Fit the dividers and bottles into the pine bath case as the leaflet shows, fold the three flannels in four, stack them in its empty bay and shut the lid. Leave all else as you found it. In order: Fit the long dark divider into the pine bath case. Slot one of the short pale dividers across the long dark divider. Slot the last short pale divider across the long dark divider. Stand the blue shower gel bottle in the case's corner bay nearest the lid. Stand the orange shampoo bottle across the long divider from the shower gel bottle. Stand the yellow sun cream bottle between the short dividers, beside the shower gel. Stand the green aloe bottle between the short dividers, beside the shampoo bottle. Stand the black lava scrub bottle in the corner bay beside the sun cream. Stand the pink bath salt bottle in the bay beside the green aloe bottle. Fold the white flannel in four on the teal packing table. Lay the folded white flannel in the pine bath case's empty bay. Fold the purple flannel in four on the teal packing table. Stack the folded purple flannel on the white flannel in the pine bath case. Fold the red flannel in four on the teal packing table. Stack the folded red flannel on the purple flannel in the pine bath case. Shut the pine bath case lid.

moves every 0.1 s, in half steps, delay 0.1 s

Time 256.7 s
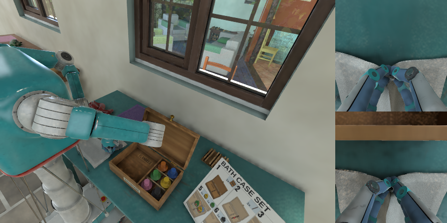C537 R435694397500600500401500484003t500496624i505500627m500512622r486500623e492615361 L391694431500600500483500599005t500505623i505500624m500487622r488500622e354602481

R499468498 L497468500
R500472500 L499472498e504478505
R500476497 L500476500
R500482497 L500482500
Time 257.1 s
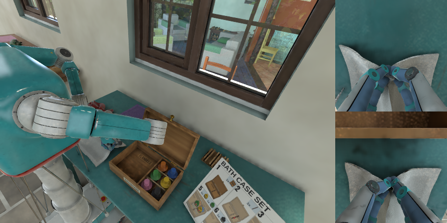C537 R435688397500600500401500484003t500496624i505500627m500512622r486500623e494612361 L391688431500600500483500599005t500505623i505500624m500487622r488500622e354597483

R499488498 L497488500
R500492500 L497492500
hold
hold
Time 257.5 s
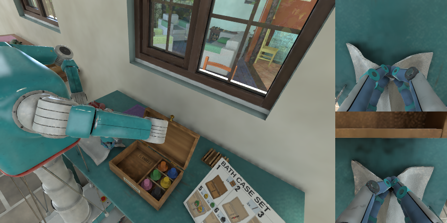C537 R435685397500600500401500484003t500496624i505500627m500512622r486500623e495611361 L391685431500600500483500599005t500505623i505500624m500487622r488500622e354595483

hold
hold
R499494498 L497496500
R497492500 L497492500
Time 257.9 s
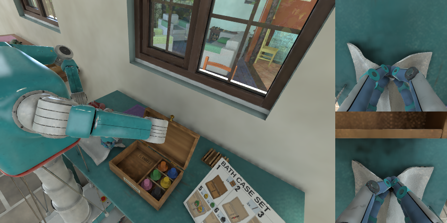C537 R435685397500600500401500484003t500496624i505500627m500512622r486500623e495611361 L391685431500600500483500599005t500505623i505500624m500487622r488500622e354595483

R497486500 L496486501
R494480499 L493480501
R493472501 L490474500
R490468500 L490468500
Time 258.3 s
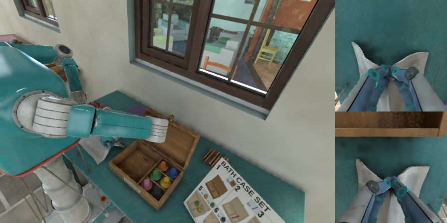C537 R435683397500600500401500484003t500496624i505500627m500512622r486500623e495610362 L390683432500600500483500599005t500505623i505500624m500487622r488500622e353594484

R488464502 L488464502
R488462502 L487462503
R490462503 L487462503e493466511
R490462503 L488462502e495466509
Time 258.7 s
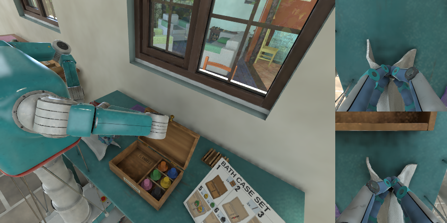C537 R433676398500600500401500484003t500496624i505500627m500512622r486500623e495607364 L387676432500600500483500599005t500505623i505500624m500487622r488500622e351589486

R490464500 L488464502
R490466500 L488466502
R491470502 L490470503
R494476499 L491476502
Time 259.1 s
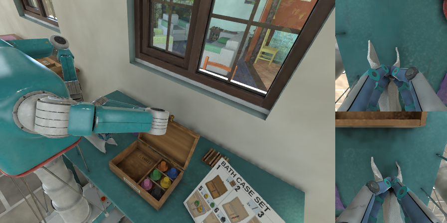C537 R431668399500600500401500484003t500496624i505500627m500512622r486500623e495604367 L385668433500600500483500599005t500505623i505500624m500487622r488500622e350583488

R496484498 L494484499
R497490500 L497490500
hold
hold
